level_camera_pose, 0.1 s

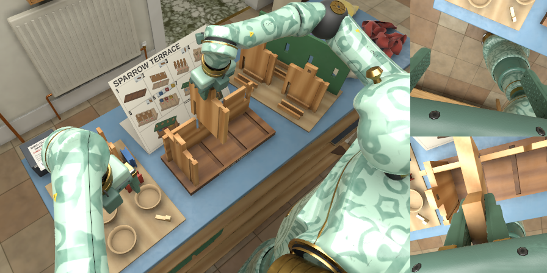R 7 669 588, -13 98 17, 78 0 62, 16. L -185 604 230, 0 100 0, 67 0 74, 110. Base. Camera 1005, 0 83 55, 100 0 0
R502667397487598517578500562016 L454651307500600500567500574110 B500500500

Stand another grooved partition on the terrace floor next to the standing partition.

R502668397487598517578500562000
